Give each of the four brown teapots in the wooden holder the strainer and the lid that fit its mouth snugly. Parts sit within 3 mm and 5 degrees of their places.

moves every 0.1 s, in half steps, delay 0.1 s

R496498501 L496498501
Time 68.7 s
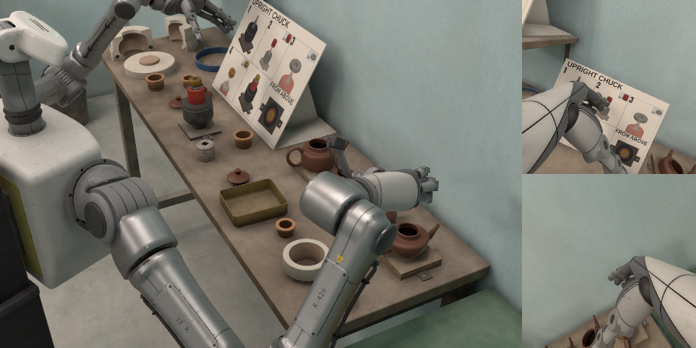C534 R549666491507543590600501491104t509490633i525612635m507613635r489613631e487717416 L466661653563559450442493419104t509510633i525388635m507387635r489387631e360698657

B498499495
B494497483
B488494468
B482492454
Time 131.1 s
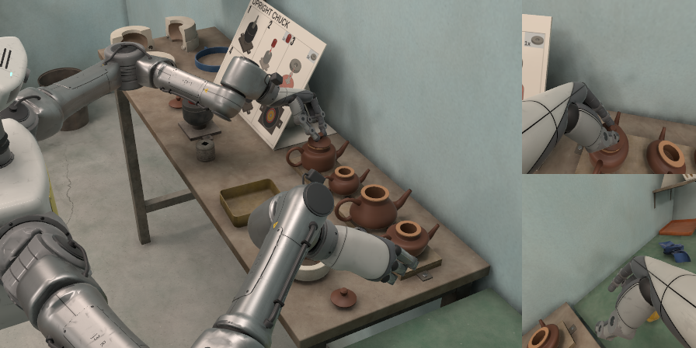C534 R546685460545567559580500440037t513514634i516587636m507547580r489543571e466662367 L528703591547579461436500423002t516463635i518436636m507453571r489455564e409676634

L492506503492502491500t501493498m500500501
Lt501492497i500508497
Lt501491497i501510497m500499499r500500499
Lt501490497m500499498r500499498
Lt501492498i501508498
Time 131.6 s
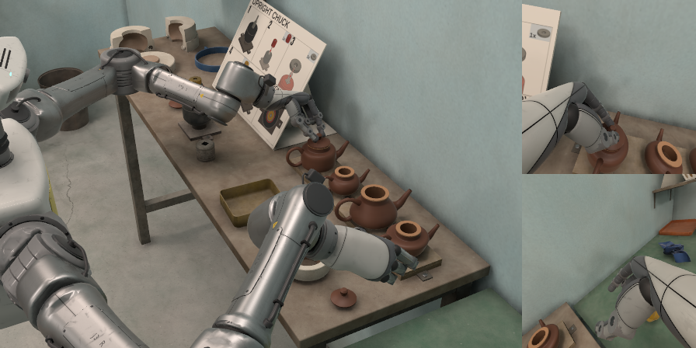C534 R545685459545567559580500440037t513514634i516587636m507547580r489543571e466662367 L527704591552573456436500423002t516463634i517436636m507452571r489455563e405680636

Lt500497499i500503499m500501501r500500501
L498500502t500501500i500499500
L498498502
L498496500t500501500i500499500
L496488503t500501500i500499500
L492480503t499503500i499496500
L489472506t499506500i499493500m500500502r500501502
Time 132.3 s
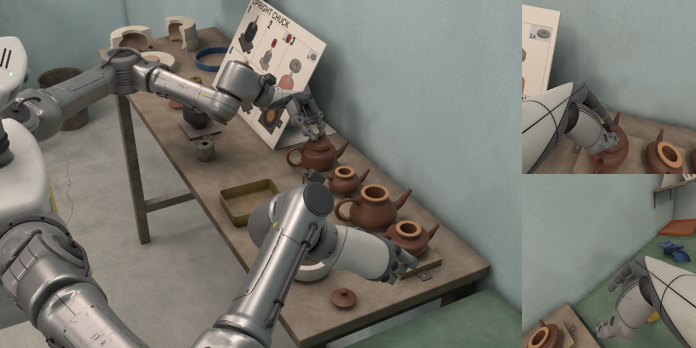C534 R546685460545567559580500440037t513514634i516587636m507547580r489543571e466662367 L527703592552573456436500423005t516465634i517435636m507453571r489455564e405680636

L485464509500498498500t498509500i499491500m500500505r500502505e491478506
L473452519t499509500i500491500m500500505r500501505e476468512
L455444530500496500500m499500505r500501505e461462519
L435442544500488500500m499501503e445460522
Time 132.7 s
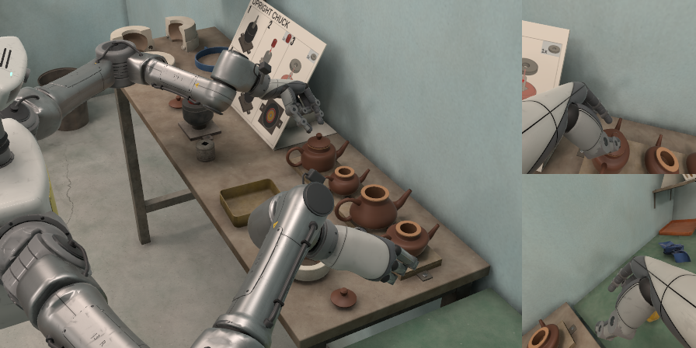C534 R546685460545567559580500440037t513514634i516587636m507547580r489543571e466662367 L524695594553573457437500423018t515473634i516426636m507453576r489456568e402675638

L422448552500482500500m500500502e431462524
L417454557500480500500m500500502r500500501
L415458560500480500500
L414464564500480500500
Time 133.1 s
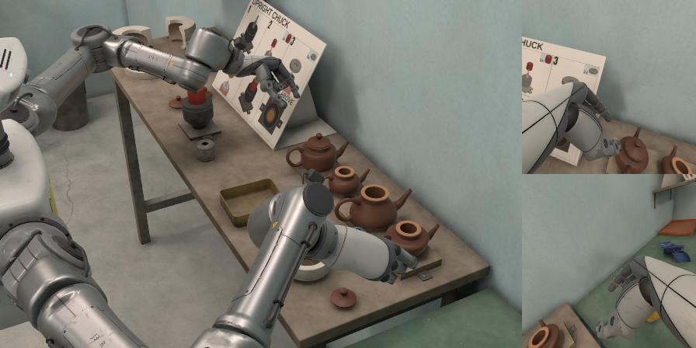C534 R545685460545567559580500440037t513514634i516587636m507547580r489543571e466662367 L508684605559572463446501416022t514476634i517422636m507453579r489457571e387666643

L412468564500480500500
L412472566500480500500e409462504
L414476568500480500500
L415480570500480500500
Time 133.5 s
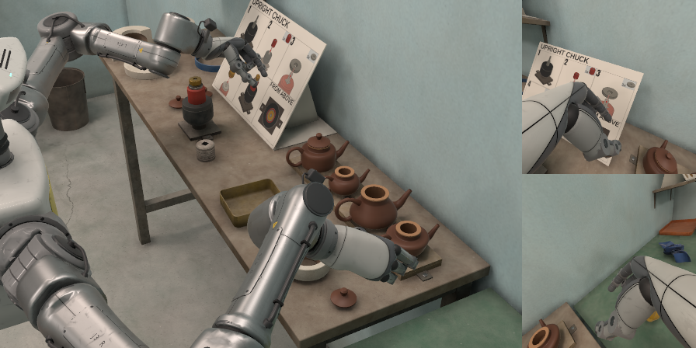C534 R545685460545567559580500440037t513514634i516587636m507547580r489543571e466662367 L492678618564572472458501409022t514476634i517422636m507453580r489457571e367659646

L415486572500478500500
L415492574500478500500
L417496573502480500500
L422502577502480500500
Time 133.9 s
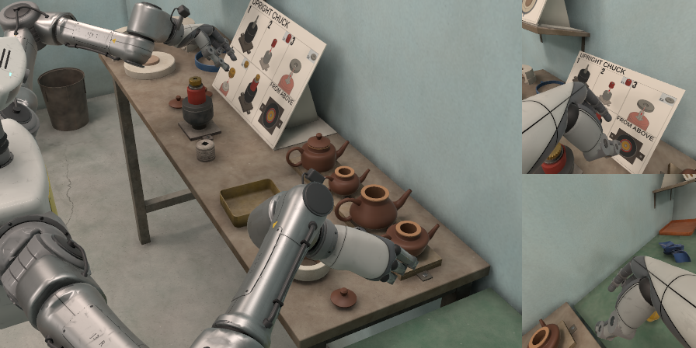C534 R545685460545567559580500440037t513514634i516587636m507547580r489543571e467662367 L472674636569571484475501403022t514476634i517422636m507453580r489457571e345652643

L424510578500480500500
L427520580500480500500
L431526579500478500500
L439538580500478500500
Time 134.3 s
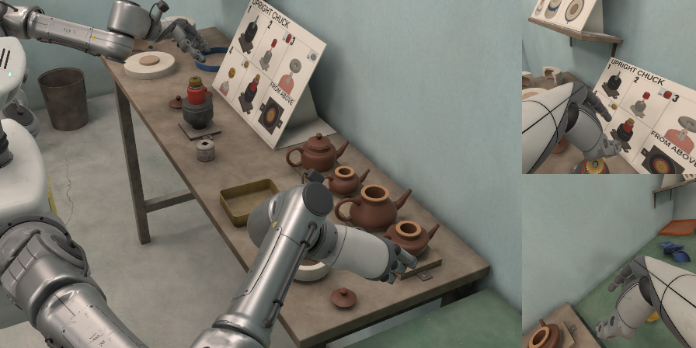C534 R545685460545567559580500440037t513514634i516587636m507547580r489543571e467662367 L456676654571571494490502401022t514476634i517422636m507453580r489457571e328644636

L447548578502478498500
L455560577502478498500
L464570573500480500500
L476578569500480500500
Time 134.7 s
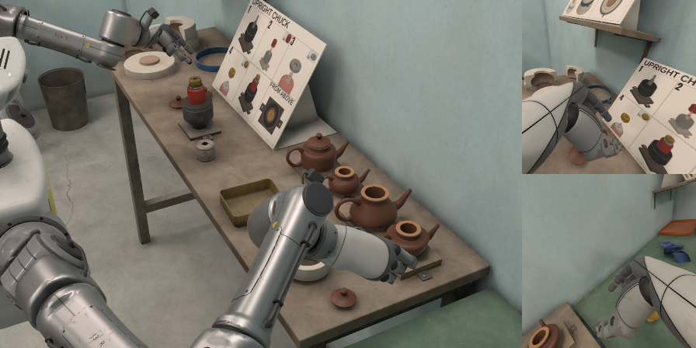C534 R545685460545567559580500440037t513514634i516587636m507547580r489543571e467662367 L444687672571570506506502400022t514476634i517422636m507453580r489457571e322641632

L487582563502478498500
L495582554502480498500
L501576542502484500500
L503556528
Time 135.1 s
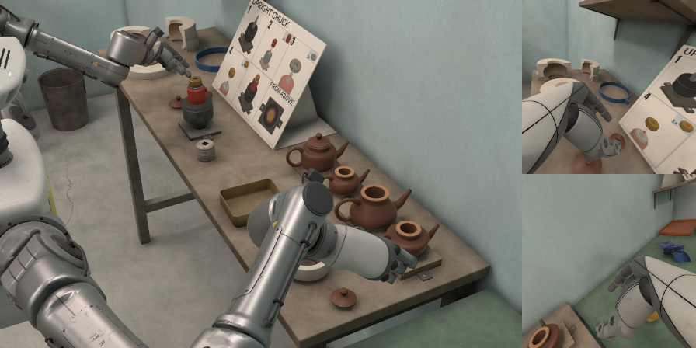C534 R545685460545567559580499440037t513514634i516587636m507547580r489543571e467662367 L441702685570569515519502402022t514476634i517422636m507453580r489457571e327648637

L503536516
L501516506
hold
hold
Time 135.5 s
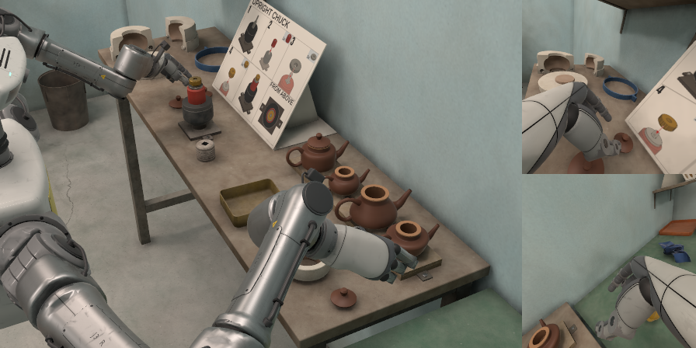C534 R545685460545567559580499440037t513514634i516587636m507547580r489543571e467662367 L442714692569569520524503403022t514476634i517422636m507453580r489457571e331654640

hold
hold
hold
L500496498
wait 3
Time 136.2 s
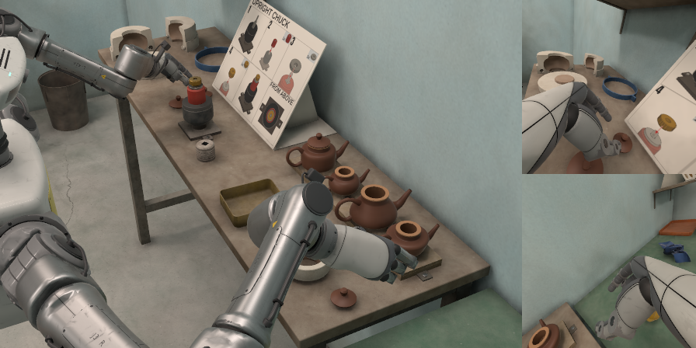C534 R545685460545567559580499440037t513514634i516587636m507547580r489543571e467662367 L442714691569569520524503403022t514476634i517422636m507453580r489457571e331654640

L511512504t501495500i500506500e520510509
L524524508t501494500i500507500e531524515
L532530509t501494500i500507499
L532532507t501495500i500508499
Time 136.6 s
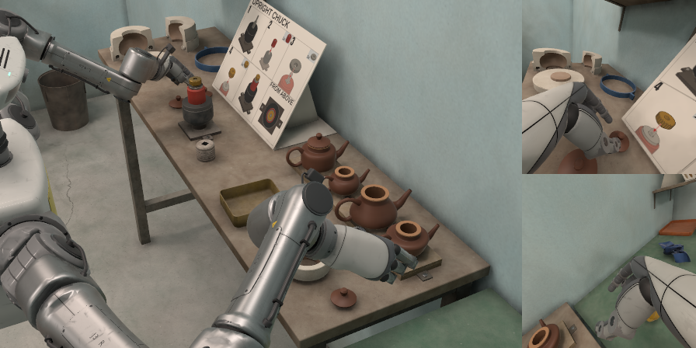C534 R545685460545567559580499440037t513514634i516587636m507547580r489543571e467662367 L446717692569569519524503403015t515472634i517428636m507453580r489457571e334656641

L525524506t501496500i500507500
L517516505t501496500
L506506501t501495500i501505500
Lt501495500i501506500
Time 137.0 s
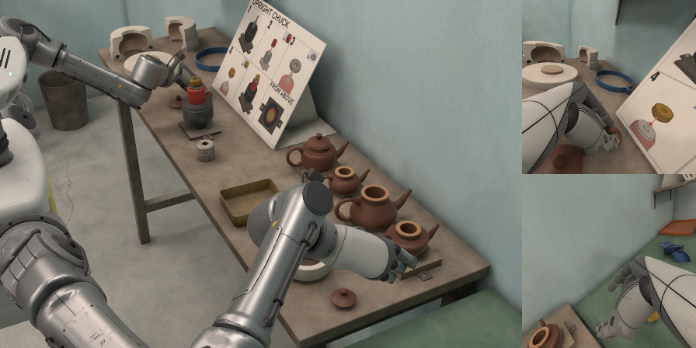C534 R545685460545567559580499440037t513514634i516587636m507547580r489543571e467662367 L451723694569569519524503403007t516467634i517435636m507453580r489457571e339662644

L498498498t501495500i501506500
Lt500498499i500503499
Lt501493498i501507497m500500499r500500499
Lt501489496i501511495m500500496r500500497
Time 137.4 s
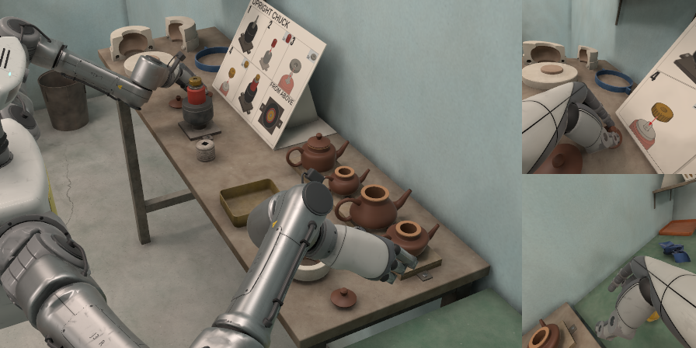C534 R545685460545567559580499440037t513514634i516587636m507547580r489543571e467662367 L451723694570569520525503403003t516465635i517438636m507453580r489457571e340663644

Lt501488496i502511496
Lt501487496i502511496m500500497r500500497
Lt501488496m500500497r500500497
Lt501488496m500500497r500500497
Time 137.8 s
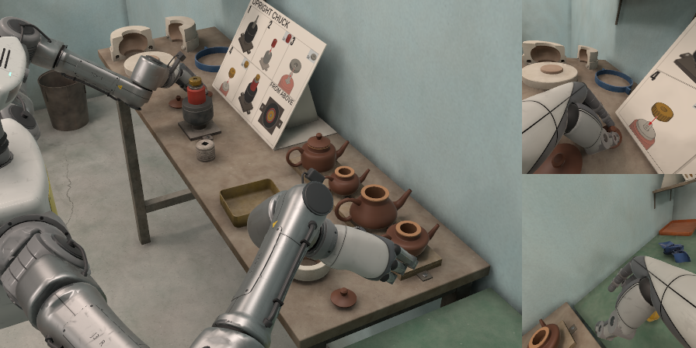C534 R545685460545567559580499440037t513514634i516587636m507547580r489543571e467662367 L451723694569569520525503403002t516464634i518438635m507453576r489457568e340663644

Lt501488497m500500497r500500497
Lt501488497m500500497r500499497
L500492498
L501468496t501488496m500500497r500499497
L504442489500502500500t501488496m500500497
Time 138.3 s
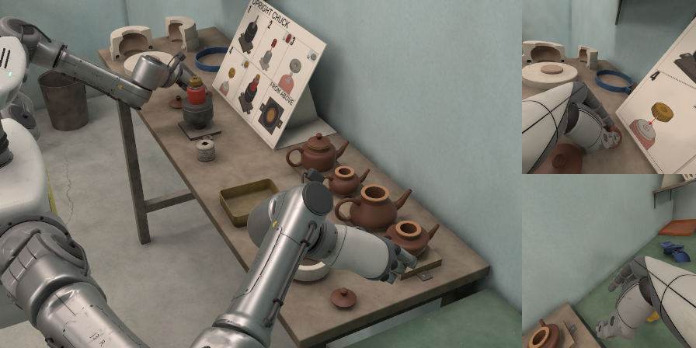C534 R545685460545567559580499440037t513514634i516587636m507547580r489543571e467662367 L451722694569569520525503403002t516464634i518438635m507453572r489456564e340663644

L514422473500508500500t501488496r500499498
L525414459500514502500t501488497m500499498
L537418445501516504500
L543430434500518502500t501488497r500499499
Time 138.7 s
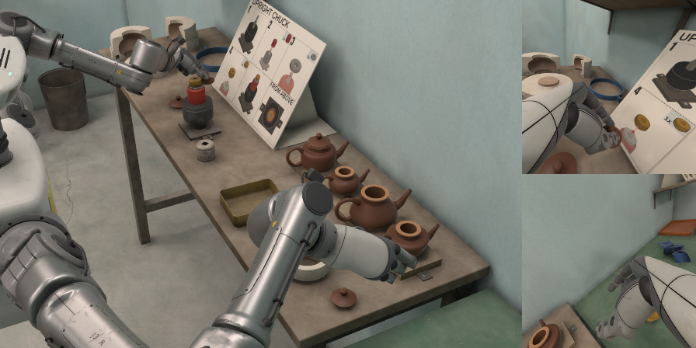C534 R545685460545567559580499440037t513514634i516587636m507547580r489543571e467662367 L454710690570569517521503402002t516464634i518438635m507453569r489455561e338657643

L548442427500518502500
L553448422500518502500
L555456417500518502500e542502509
L554462415500518502500e548500508
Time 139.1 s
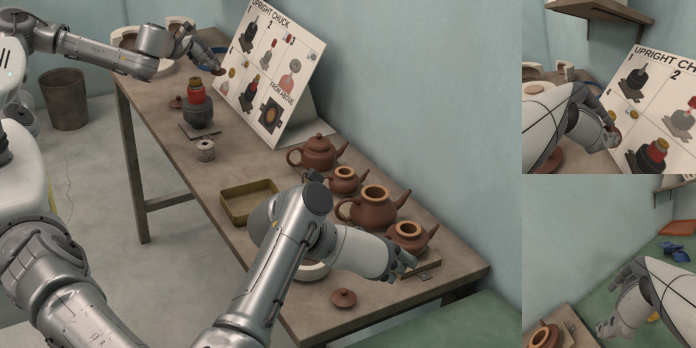C534 R545685460545567559580499440037t513514634i516587636m507547580r489543571e467662367 L465694673570571507506504400003t516464634i518438635m507452568r489454560e342656643

L556470413500518502500
L558474413501518504500
L558478415501518504500
L558480415500518502500
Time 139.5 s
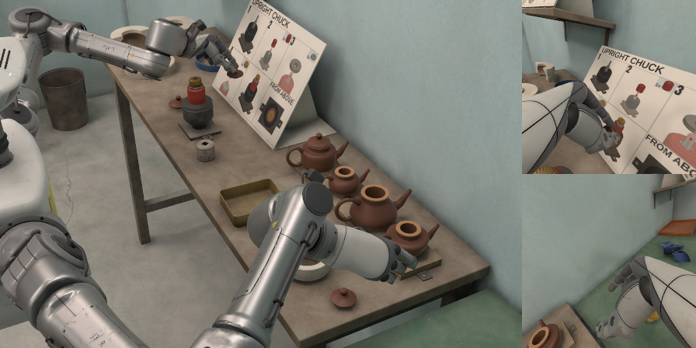C534 R545685460545567559580499440037t513514634i516587636m507547580r489543571e467662367 L478688653569573498493505400003t516464634i518438635m507452568r489454560e353657645

L558484413500518502500
L558488413500518502500e577508499
L560492412500518502500e580504494
L559494410498518502500
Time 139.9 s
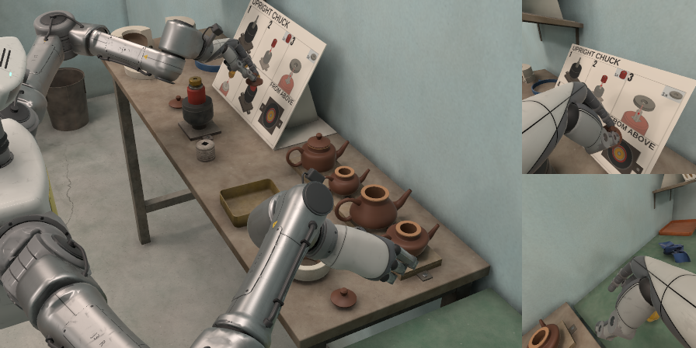C534 R545685460545567559580499440037t513514634i516587636m507547580r489543571e467662367 L491685634566574489479505402003t516464634i518438635m507452568r489454560e369659646

L558496413498518502500
L558498415500518502500
L558500415500518500500e583510477
L558504413500518500500e583510473
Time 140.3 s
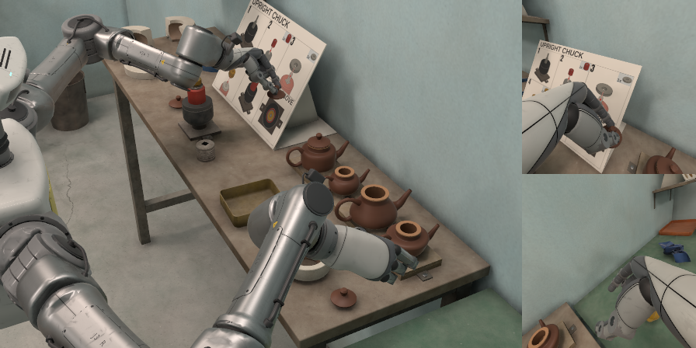C534 R545685460545567559580499440037t513514634i516587636m507547580r489543571e467662367 L504684614562576481466504406003t516464634i518438635m507452568r489454560e387662643

L558506413500518502500e582508469
L560510414500518502500e581512465
L560514414500518502500e577514464
L558518417500518500500e576516458
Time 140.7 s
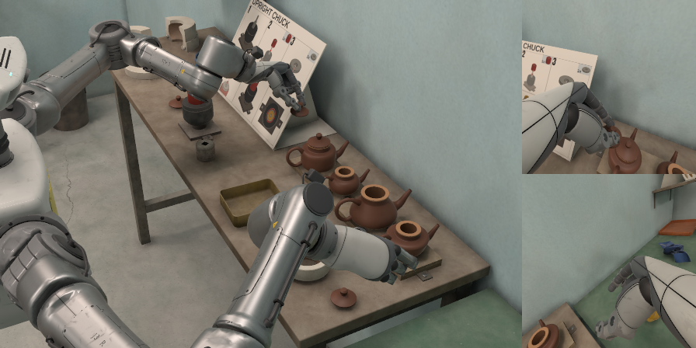C534 R545685460545567559580499440037t513514634i516587636m507547580r489543571e467662367 L518686594558577473454503411003t516464634i518438635m507452568r489454560e404663636

L557522419500516500500e572520457
L558530423500516502500e567522456
L554536428500516502500e561524457
L550538436500514500500e554530458
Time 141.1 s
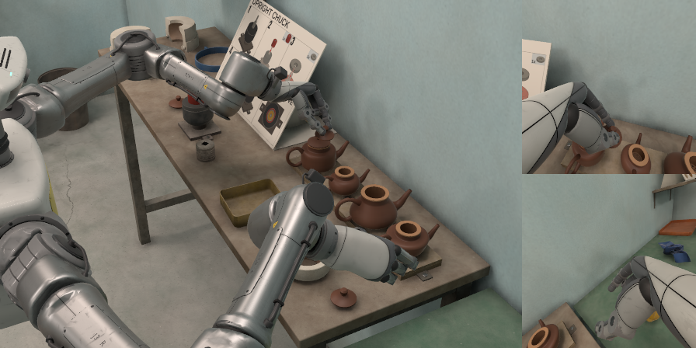C534 R546685459545567559580499440037t513514634i516587636m507547580r489543571e466662367 L531692576552578466442503418003t516464634i518438635m507452568r489454560e420667627

L537536455500508498500e539526469
L522532474500504498500e524524477
L508514490
L500506498
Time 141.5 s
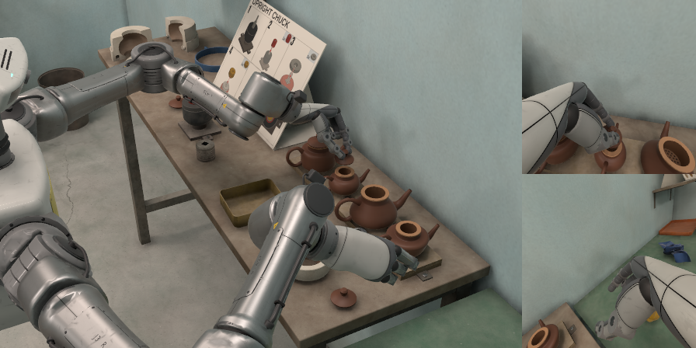C534 R546685459545567559580500440037t513514634i516587636m507547580r489543571e467662367 L540700564549579462436503423003t516464634i518438635m507452568r489454560e429671620

hold
hold
hold
hold
L494498503
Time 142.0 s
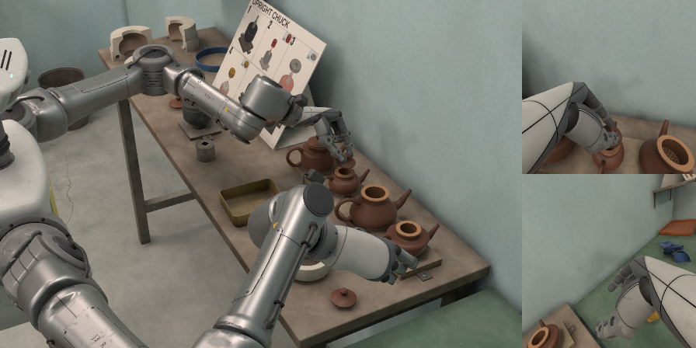C534 R546685459545567559580500440037t513514634i516587636m507547580r489543571e466662367 L540701564549578462436503423003t516464634i518438635m507452568r489454560e429672619

L495498505
hold
hold
hold
L496506501498498502500
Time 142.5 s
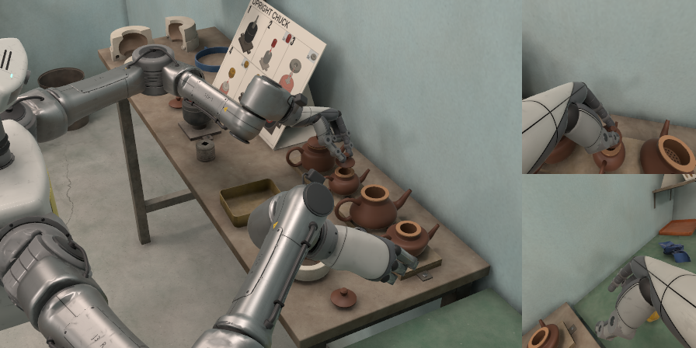C534 R546685460545567559580500440037t513514634i516587636m507547580r489543571e466662367 L540701564549578462436503423003t516464634i518438635m507452568r489454560e429672619

L498514500497498505500
L498516500496500503500
L498514500
L498510498
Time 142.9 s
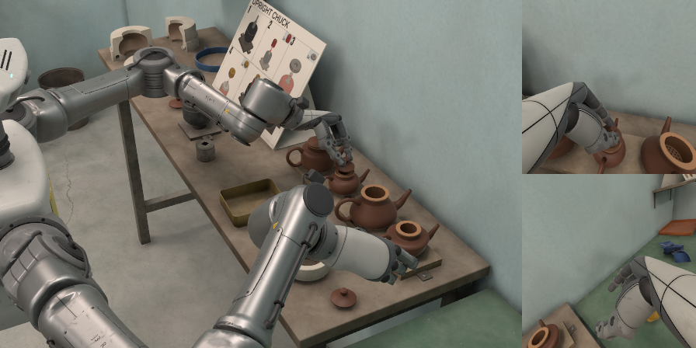C534 R546685459545567559580500440037t513514634i516587636m507547580r489543571e466662367 L540704564548579461437500422003t516464634i518438635m507452568r489454560e429674619

L500508498
L498506500495500495500
L494504503492500489500
L491506508489500486500
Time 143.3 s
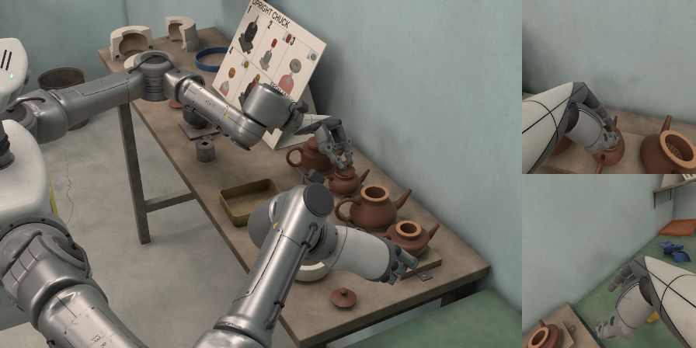C534 R546685459545567559580500440037t513514634i516587636m507547580r489543571e466662367 L540706564550577459437500422003t516464634i518438635m507452568r489454560e429676619

L491508508487500486500
L492504503492500491500
L496500501497500496500
hold
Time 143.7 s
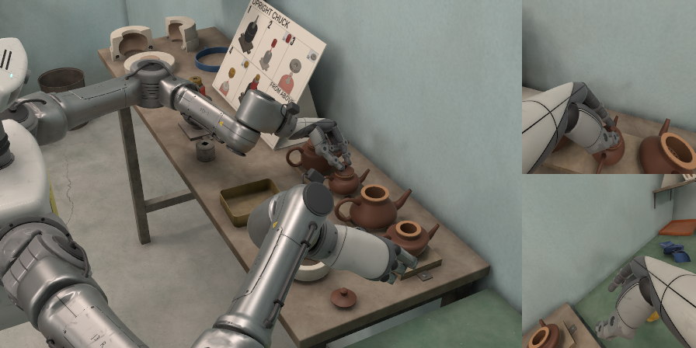C534 R545685460545567559580500440037t513514634i516587636m507547580r489543571e466662367 L539707565556570455437500422003t516464634i518438635m507452568r489454560e425682622

hold
Lt501491497i501508497
L496496503t500497499i500503499
Lt500501500i500499500
L498494500
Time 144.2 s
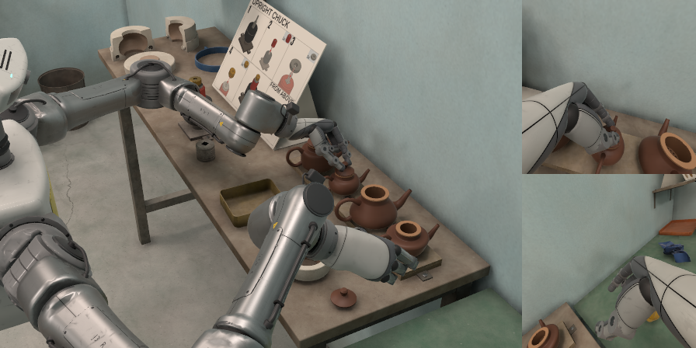C534 R546685460545567559580500440037t513514634i516587636m507547580r489543571e466662367 L539707565556570454437500422003t516464634i518438635m507452568r489454560e425683622

L496488503t500501500i500499500
L493480505e495486505
L489472506t500503500i500497500e497480505
L485464509t499506500i499493500m500500502r500501503e495474507
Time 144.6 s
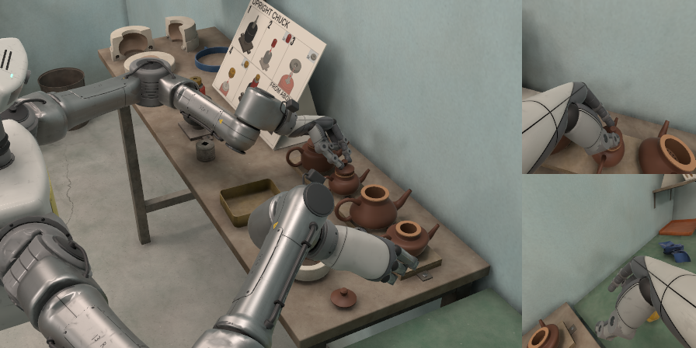C534 R546685460545567559580500440037t513514634i516587636m507547580r489543571e466662367 L539705565556570455437500422006t516466634i517436636m507452568r489454560e424681623

L472456523500498500500t499508500i499490500m500503505r500502506
L456446538500496500500t499508500i499489500m500501507r500502508
L440442549500490502500m500500504r500502507
L428442555500486502500m500500502r500501505e446458538
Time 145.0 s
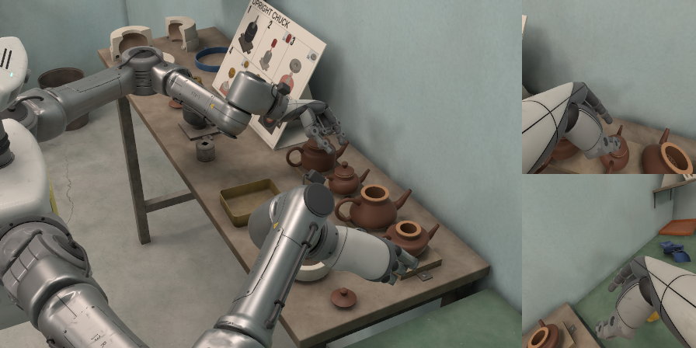C534 R546685459545567559580500440037t513514634i516587636m507547580r489543571e466662367 L535697569556569455438500422015t515472634i517428636m507454572r489455564e420675627

L423448558500484502500m500500502e441458535
L421454559501484504500e437458533
L419460561501482506500m500500502r500500501
L418462563503482504500m500500502
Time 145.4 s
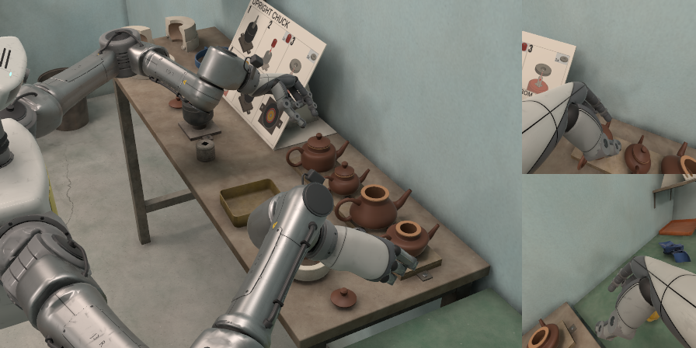C534 R545685460545567559580500440037t513514634i516587636m507547580r489543571e466662367 L518685583561570463448499415022t514476634i516423636m507453576r489457571e406666636

L416468564503484504500m500500502
L414472564501484504500m500500502
L414476564501482504500m500500502e416466519
L414480564501482504500
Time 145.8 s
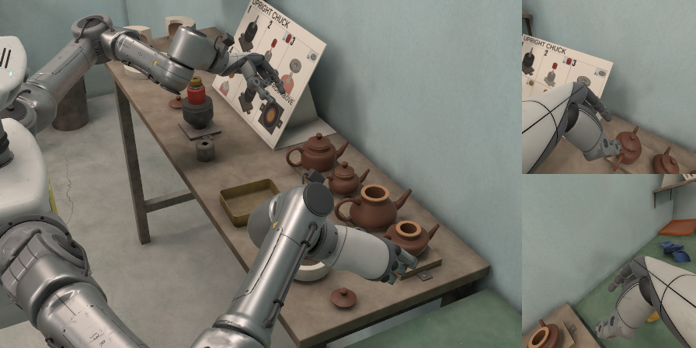C534 R545685460545567559580500440037t513514634i516587636m507547580r489543571e466662367 L500677597564571471460499409022t514476634i516422636m507454578r489457571e389660642

L414482564501482504500
L412486566501482506500m500499501
L412490566501484506500
L414492566503484504500
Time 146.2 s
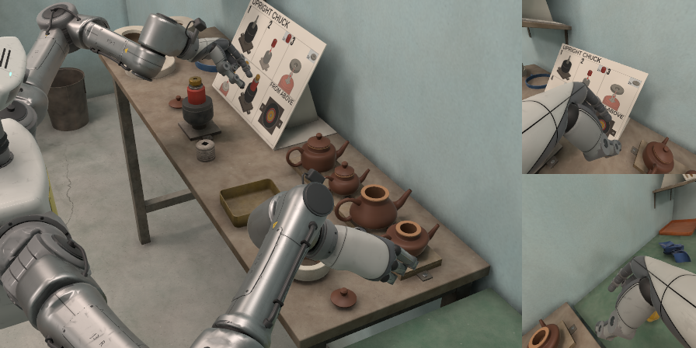C534 R545685460545567559580500440037t513514634i516587636m507547580r489543571e466662367 L484674609566573480471499404022t514476634i516422636m507454579r489457571e368654645

L414496566503482504500
L414498566501482504500
L416502567501482504500
L416506567501482504500
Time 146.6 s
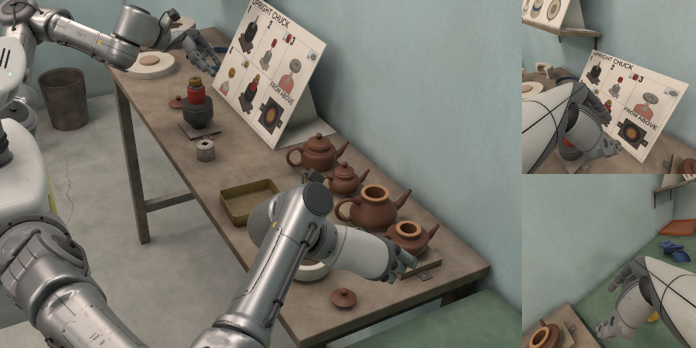C534 R545685460545567559580500440037t513514634i516587636m507547580r489543571e467662367 L463673626566575490485500401022t514476634i516422636m507453580r489457571e345648642

L418510567501482504500
L420514567503482504500
L421520569503484504500
L423526570500484502500e436476456
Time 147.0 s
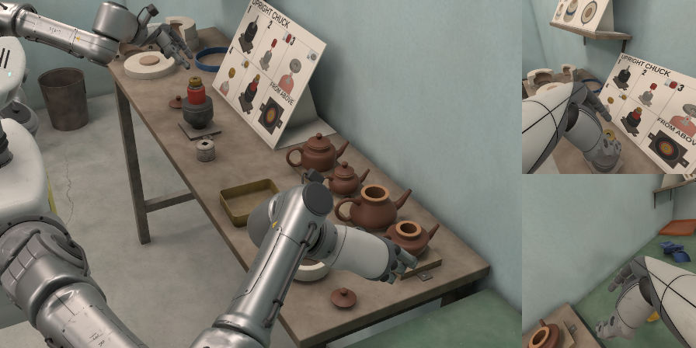C534 R545685460545567559580500440037t513514634i516587636m507547580r489543571e467662367 L446675642565576499498500400022t514476634i516422636m507453580r489457571e325641634

L427534570500482502500e451484464
L433542569503482504500
L441552569503482504500
L451560567500482502500
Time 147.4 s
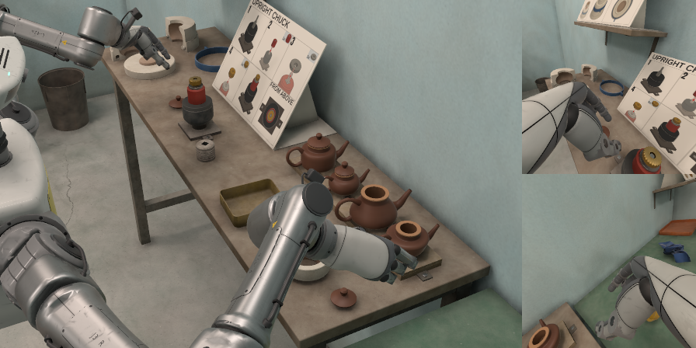C534 R545685460545567559580500440037t513514634i516587636m507547580r489543571e467662367 L430683658563577508511501401022t514476634i516422636m507453580r489457571e312636625

L464572561500482502500
L475580555503482504500
L490584546503484504500
L502580536500486502500
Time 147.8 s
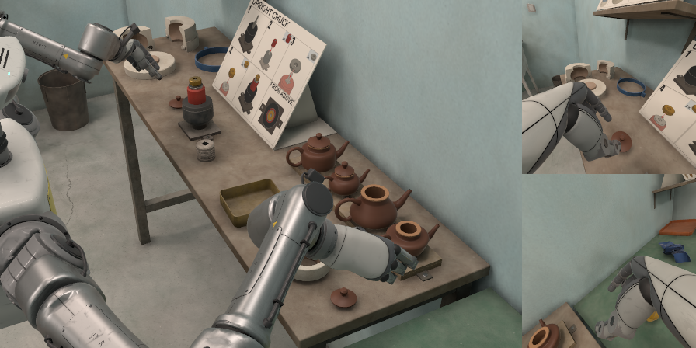C534 R545685460545567559580499440037t513514634i516587636m507547580r489543571e467662367 L422699672560578517524502403022t514476634i516422636m507453580r489457571e313637626

L510560523
L508538511502496500500
L503518504
hold
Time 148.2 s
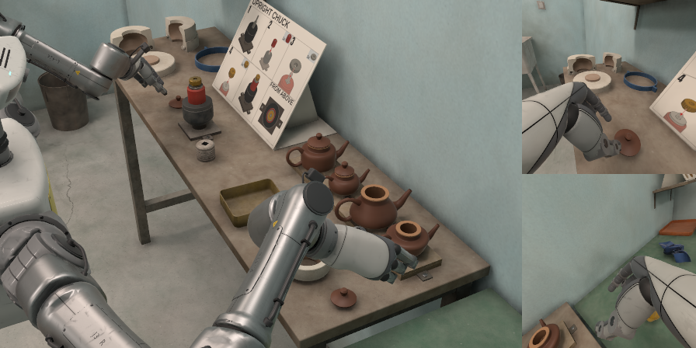C534 R545685460545567559580499440037t513514634i516587636m507547580r489543571e467662367 L423713678558579521530503405022t514476634i516422636m507453580r489457571e320642632

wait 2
L500498498
hold
L501498496
hold
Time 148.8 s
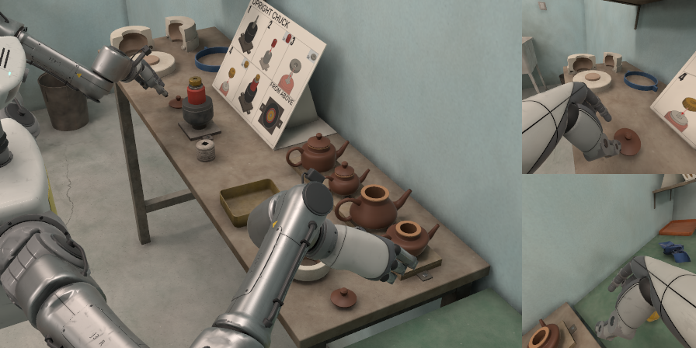C534 R545685460545567559580499440037t513514634i516587636m507547580r489543571e467662367 L424714678558579521530503405022t514476634i516422636m507453580r489457571e321643633

hold
hold
L511510504t501496500i500504500
L524524508t501494500i500506500
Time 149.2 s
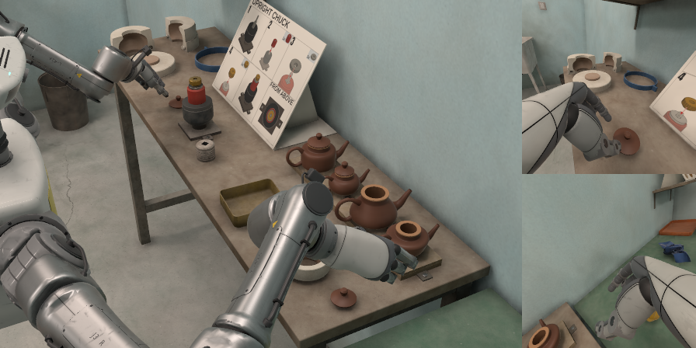C534 R545685460545567559580499440037t513514634i516587636m507547580r489543571e467662367 L424714678558579521530503405022t514476634i516422636m507453580r489457571e321643633

L532532511t501494500
L531532513500500500500t501495500i500506500
L524524508t501496500i500506500
L515516503t501496500i500506500
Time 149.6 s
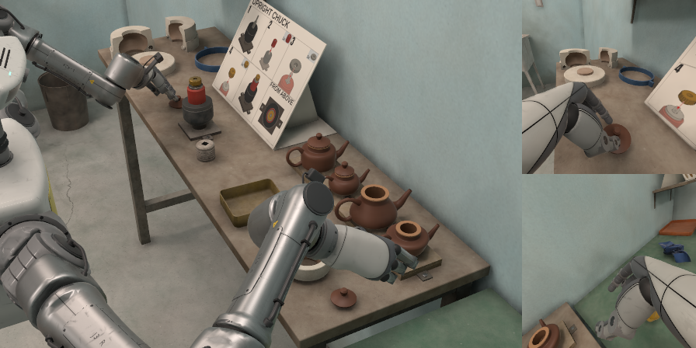C534 R546685460545567559580499440037t513514634i516587636m507547580r489543571e467662367 L431721681558579521530503405012t515469634i517430636m507453580r489457571e328649637

L507506503t501495500i501506500
L502502500t501495500i501506500
Lt501495500i501506500
Lt501495500i500502500
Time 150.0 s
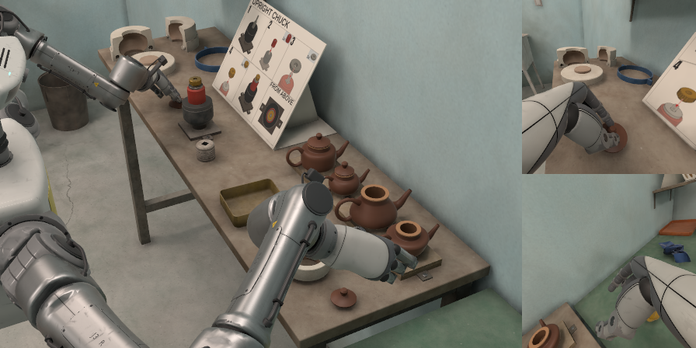C534 R545685460545567559580499440037t513514634i516587636m507547580r489543571e467662367 L433722681558579521530503405004t516465635i517436636m507453580r489457571e330651639

Lt501494500
Lt501495499i501508498
Lt501491497i502513496m500500497r500499497
Lt501488495i502516494r500500497
Lt501488496i502515495m500500496r500500497
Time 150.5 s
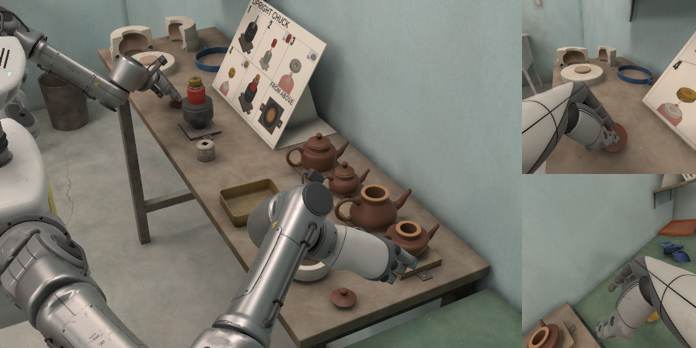C534 R545685460545567559580499440037t513514634i516587636m507547580r489543571e467662367 L433722681558579521530503405002t516463635i517437636m507453580r489457571e330651639

Lt501487496m500500497r500500497
Lt501487496i502513496m500500497r500500497
Lt501487496m500500497r500500497
L498494498t501487496m500500497r500499497
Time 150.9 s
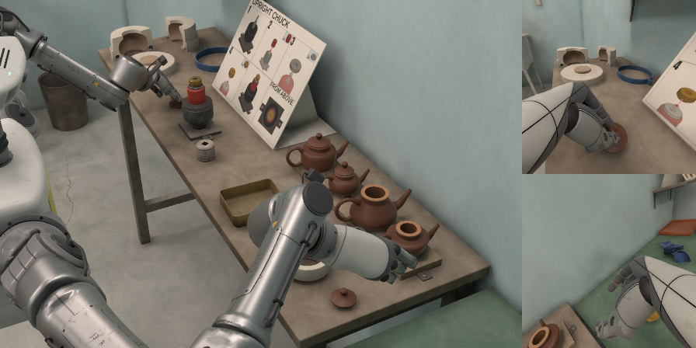C534 R545685460545567559580499440037t513514634i516587636m507547580r489543571e467662367 L433722681558579521530503405002t516463635i517438636m507452575r489456566e330651639

L498468498500502500500t501487496m500500497r500499497
L500436498500504500500t501489497i502511496m500500497r500499497
L500410498500510502500t500493498i501508498m500500497
L501392496500516502500t500494498i501506498r500499499
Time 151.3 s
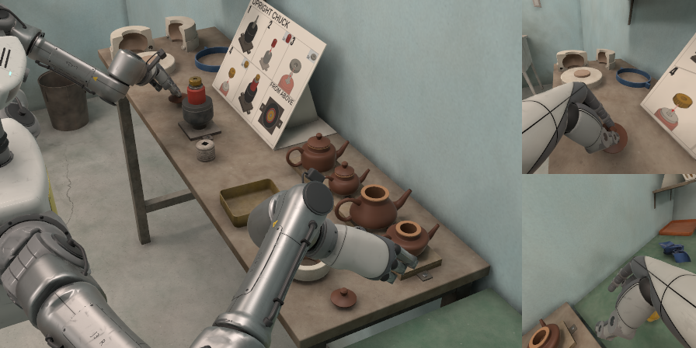C534 R545685460545567559580499440037t513514634i516587636m507547580r489543571e467662367 L433716681558579520529503404002t516463635i517438636m507452572r489455563e328648637

L506388491500518502500t500493498m499500500r500499501
L513390483502520502500t500493498m500500501
L522398474502520502500t500492498i501507498r500500502
L532406460500518502500t500491497i501508497r500500501
